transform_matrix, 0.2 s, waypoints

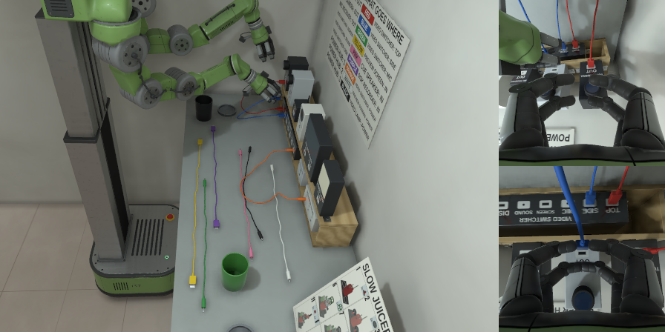R 646 189 154, 82 0 -57, 0 100 0, 14, tips 18 -13 130, 18 17 131, -18 4 131, -18 -5 131. L 605 298 278, 47 -8 -88, 17 99 0, 18, tips 18 17 131, 18 -17 131, -18 -17 130, -18 16 131. Base. Camera 318 -1247 1070, 12 73 -68, 99 -8 9
right matrix: -0.568 0.001 0.823 0.646 0.001 1.000 0.000 0.189 -0.823 0.001 -0.568 0.154; gripper: 0.014; thumb: 0.018 -0.013 0.130; index: 0.018 0.017 0.131; middle: -0.018 0.004 0.131; ring: -0.018 -0.005 0.131
left matrix: -0.868 0.167 0.468 0.605 0.148 0.986 -0.078 0.298 -0.474 0.001 -0.880 0.278; gripper: 0.018; thumb: 0.018 0.017 0.131; index: 0.018 -0.017 0.131; middle: -0.018 -0.017 0.130; ring: -0.018 0.016 0.131
base: 0.000 0.000 0.000

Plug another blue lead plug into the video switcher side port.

right matrix: -0.561 -0.027 0.827 0.655 -0.006 1.000 0.029 0.188 -0.828 0.011 -0.561 0.158; gripper: 0.000; thumb: 0.019 0.005 0.118; index: 0.017 -0.011 0.112; middle: -0.018 -0.023 0.108; ring: -0.018 0.022 0.109
left index: 0.018 -0.018 0.130; ring: -0.018 0.016 0.130
